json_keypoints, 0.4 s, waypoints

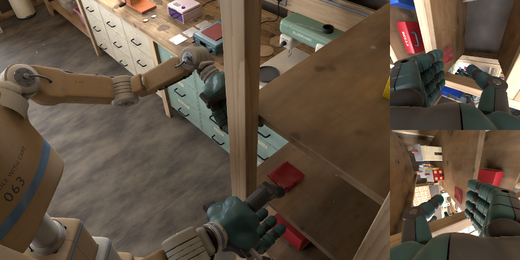R 772 -52 1311, 64 64 -43, -31 -30 -90, 57, tips 0 -43 181, 43 40 183, 14 40 183, -14 40 183, -43 40 183. L 728 223 1324, 65 -65 -38, 27 -27 92, 57, tips 0 43 181, 43 -40 183, 14 -40 183, -14 -40 183, -43 -40 183. Camera 722 -489 2055, -15 67 -73, 99 11 -11
{"right": {"points": [696.2, -128.8, 1362.6, 784.3, -40.1, 1346.1, 760.6, -63.5, 1276.2], "thumb": [0.0, -43.1, 180.9], "index": [42.7, 40.1, 183.5], "middle": [14.2, 40.1, 183.5], "ring": [-14.2, 40.1, 183.5], "little": [-42.7, 40.1, 183.5]}, "left": {"points": [649.5, 301.3, 1370.4, 738.4, 212.5, 1360.1, 717.4, 233.3, 1288.8], "thumb": [0.0, 42.9, 180.6], "index": [42.7, -40.2, 183.3], "middle": [14.2, -40.2, 183.3], "ring": [-14.2, -40.2, 183.3], "little": [-42.7, -40.2, 183.3]}}

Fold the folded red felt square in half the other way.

{"right": {"points": [695.5, -128.3, 1363.0, 783.6, -39.5, 1346.7, 760.0, -63.0, 1276.4], "thumb": [0.0, -43.3, 180.8], "index": [42.7, 39.2, 183.3], "middle": [14.2, 41.2, 183.3], "ring": [-14.2, 39.2, 183.3], "little": [-42.7, 39.7, 183.3]}, "left": {"points": [648.9, 302.6, 1370.5, 737.9, 213.7, 1360.5, 716.7, 234.7, 1288.6], "thumb": [0.0, 43.3, 180.8], "index": [42.7, -39.9, 183.2], "middle": [14.2, -39.9, 183.2], "ring": [-14.2, -39.9, 183.2], "little": [-42.7, -39.9, 183.2]}}
